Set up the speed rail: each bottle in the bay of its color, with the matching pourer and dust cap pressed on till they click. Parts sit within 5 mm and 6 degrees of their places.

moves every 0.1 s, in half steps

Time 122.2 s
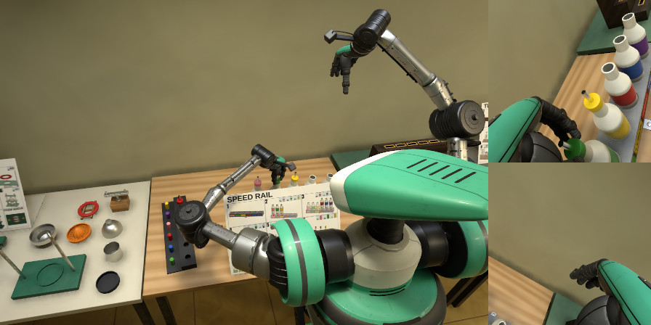C541 R572610474501600500492500600096t515488623i521606624m504606625r487607622l472604602e636612421 L530715473501600500450500413019t515473624i525440625m506437624r490457556l478458551e462675388

L500500500
hold
L501502503500500500500
hold
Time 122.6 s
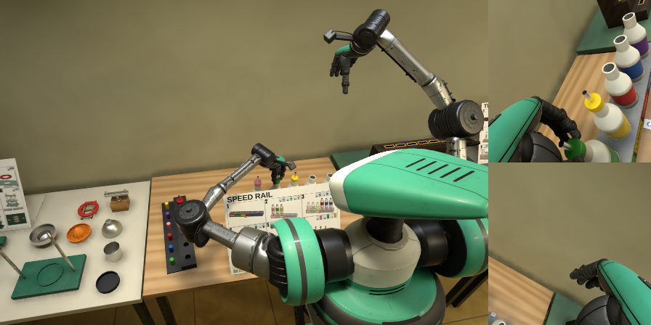C541 R572610474501600499492501600096t515488623i521606624m504606625r487607622l472604602e636612421 L530715473501600499450500413019t515472624i525439625m506437624r490457556l478458551e462675389

hold
hold
L501500498t502486497i498507498m500505499
Lt501500500i500501500m500501500
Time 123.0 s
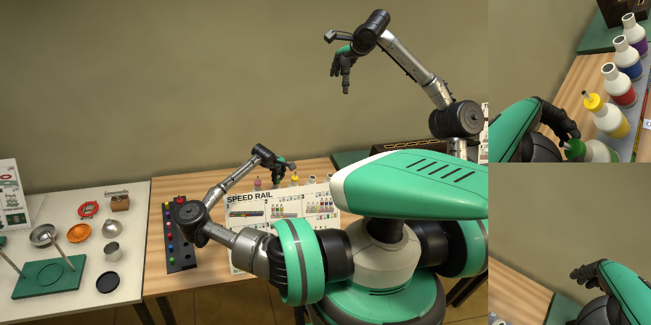C541 R572610474501600500492500600096t515488623i521606624m504606625r487607622l472604602e636612421 L530714473501600499450500413020t515473624i525439626m506437625r490457556l478458551e462675389

L500498500t500501500i500499500m500499500
L500494500t500501500i500498500m500498500
L500482500t500501500i500498500m500498500
L498468499t500502500i500498500m500497500
